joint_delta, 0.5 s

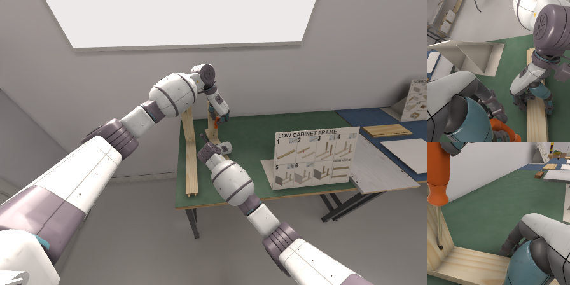R joints 33 5 -39 85 -26 -84 117, 751 -13 820, 51 21 -84, 38 -93 0, 34, tips 22 20 153, 22 94 155, 9 55 79. L joints 75 18 -58 68 -101 85 95, 800 9 1024, 34 9 -94, 47 84 26, 12, tips 23 -42 153, 34 -74 154, 8 -75 154. Torso joints 557. Base. Head 2 46. Camera 122 3 1539, 70 3 -72, 4 -100 0

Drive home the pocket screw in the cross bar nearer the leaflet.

R503500502502503498498485t502529494i504471493m500499501 L610389341297547689073488t502472489i498512496m500516492 T498 B500500500
